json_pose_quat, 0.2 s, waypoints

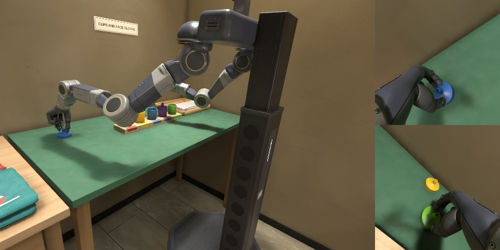R 661 -11 38, 0 0 -100, 99 17 0, 32, tips 15 23 125, 24 70 125, 6 71 125, -10 40 66, -22 39 59. L 634 449 39, 0 0 -100, -99 -17 0, 33, tips 15 -23 124, 23 -71 126, 6 -70 125, -10 -40 66, -22 -39 60. Base. Camera -380 798 417, 59 -74 -33, -77 -64 7
{"right": {"position": [0.661, -0.011, 0.038], "rotation": [0.001, -0.644, -0.765, -0.001], "gripper": 0.032, "thumb": [0.015, 0.023, 0.125], "index": [0.024, 0.070, 0.125], "middle": [0.006, 0.071, 0.125], "ring": [-0.010, 0.040, 0.066], "little": [-0.022, 0.039, 0.059]}, "left": {"position": [0.634, 0.449, 0.039], "rotation": [0.001, 0.763, -0.646, 0.000], "gripper": 0.033, "thumb": [0.015, -0.023, 0.124], "index": [0.023, -0.071, 0.126], "middle": [0.006, -0.070, 0.125], "ring": [-0.010, -0.040, 0.066], "little": [-0.022, -0.039, 0.060]}, "base": [0.000, 0.000, 0.000]}

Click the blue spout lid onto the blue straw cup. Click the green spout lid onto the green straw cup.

{"right": {"position": [0.661, -0.011, 0.036], "rotation": [0.000, -0.644, -0.765, -0.001], "gripper": 0.033, "thumb": [0.015, 0.023, 0.124], "index": [0.024, 0.071, 0.125], "little": [-0.021, 0.039, 0.060]}, "left": {"position": [0.634, 0.448, 0.035], "rotation": [0.000, 0.763, -0.646, 0.000], "thumb": [0.015, -0.022, 0.124], "middle": [0.006, -0.071, 0.125], "little": [-0.021, -0.039, 0.059]}}
